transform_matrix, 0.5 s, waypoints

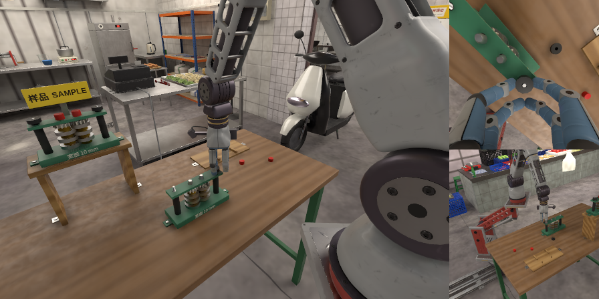R 549 -364 121, -1 0 -100, 3 -100 0, 24, tips 18 -19 146, 18 21 147, -18 7 142, -18 -6 142. Base. Camera 501 223 516, 5 -87 -49, -100 -5 -2
matrix: 1.000 0.026 -0.010 0.549 0.026 -1.000 -0.003 -0.364 -0.010 0.003 -1.000 0.121; gripper: 0.024; thumb: 0.018 -0.019 0.146; index: 0.018 0.021 0.147; middle: -0.018 0.007 0.142; ring: -0.018 -0.006 0.142
base: 0.000 0.000 0.000

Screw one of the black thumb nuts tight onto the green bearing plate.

matrix: 0.407 -0.913 -0.003 0.560 -0.913 -0.407 0.007 -0.349 -0.007 0.000 -1.000 0.121; gripper: 0.008; thumb: 0.019 -0.010 0.143; index: 0.018 0.005 0.142; middle: -0.018 0.006 0.142; ring: -0.018 -0.004 0.142
